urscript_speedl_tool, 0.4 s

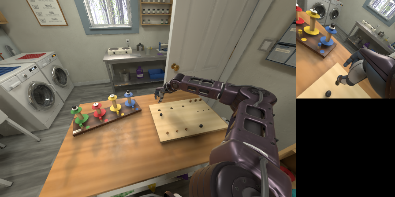R 61 411 487, -16 98 -8, -47 -1 88, 16, tips 12 19 105, 13 60 105, 5 36 62, -8 34 55, -18 33 50. Base. Head -32 39. Camera 550, 0 64 77, 100 0 0

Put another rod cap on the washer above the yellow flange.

speedl(in_tool([-0.155, -0.181, 0.031, 0.00, 0.00, 0.00]), a=5)
rq_move(204)
set_thumb([0.000, 0.000, 0.000])
set_index([0.000, 0.000, 0.000])
set_middle([0.000, 0.000, 0.000])
set_ring([0.000, 0.000, 0.000])
set_little([0.000, 0.000, 0.000])
set_base([0.000, 0.000, 0.000])
set_head([0.00, 0.00])
